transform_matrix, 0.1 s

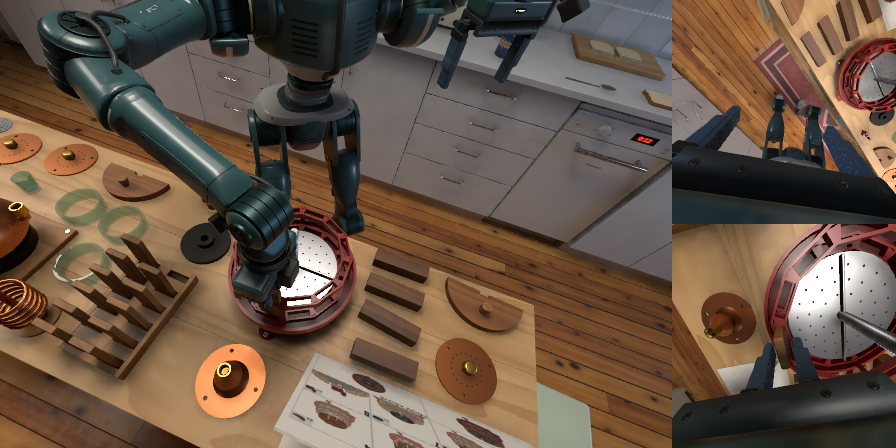R 553 -240 148, 0 0 -100, -77 63 0, 24. L 386 158 406, 0 0 -100, 0 -100 0, 110. Base. Camera 784 -262 653, -53 28 -80, 33 94 11
right matrix: -0.634 -0.773 0.002 0.553 -0.773 0.634 -0.003 -0.240 0.001 -0.004 -1.000 0.148; gripper: 0.024
left matrix: 1.000 0.001 0.000 0.386 0.001 -1.000 -0.001 0.158 0.000 0.001 -1.000 0.406; gripper: 0.110
base: 0.000 0.000 0.000

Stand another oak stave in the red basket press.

right matrix: -0.634 -0.773 0.003 0.552 -0.773 0.634 -0.003 -0.241 0.001 -0.004 -1.000 0.167
left matrix: 1.000 0.001 0.000 0.386 0.001 -1.000 -0.001 0.158 0.000 0.001 -1.000 0.405
